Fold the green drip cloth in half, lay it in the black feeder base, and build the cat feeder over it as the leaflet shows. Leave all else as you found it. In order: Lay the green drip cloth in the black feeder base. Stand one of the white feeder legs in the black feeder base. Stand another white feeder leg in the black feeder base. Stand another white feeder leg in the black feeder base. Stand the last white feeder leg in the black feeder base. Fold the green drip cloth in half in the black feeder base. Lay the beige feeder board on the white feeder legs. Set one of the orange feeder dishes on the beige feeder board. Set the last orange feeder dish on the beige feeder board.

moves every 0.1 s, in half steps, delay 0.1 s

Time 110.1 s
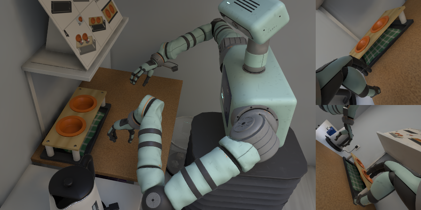C539 R496683508459585467437447443060t513503605i518575605m503575606e587645576 L484690431500600500598500482040t512487605i518434606m503434606e515669356

done
